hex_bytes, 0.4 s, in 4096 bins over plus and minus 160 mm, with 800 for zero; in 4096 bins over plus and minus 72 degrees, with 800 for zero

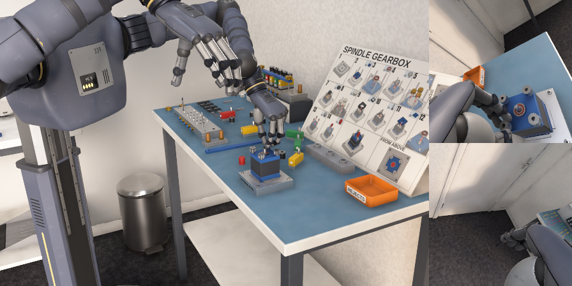R -25 191 730, 0 100 0, 87 0 -49, 96, tips 15 -12 123, 21 106 124, 4 106 125, -13 107 122, -28 104 102. L 120 466 1120, -1 100 0, -65 -1 76, 6, tips 15 -35 124, 24 -57 126, 7 -57 125, -10 -43 56, -22 -41 51. Base. Camera 575, -2 38 92, 100 5 0

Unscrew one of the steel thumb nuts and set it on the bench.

8008008008008008000008008008008008008008008008008008008008008008007FD7F27FE803802347FFF800800800800800800800800800800800800800800800800800800
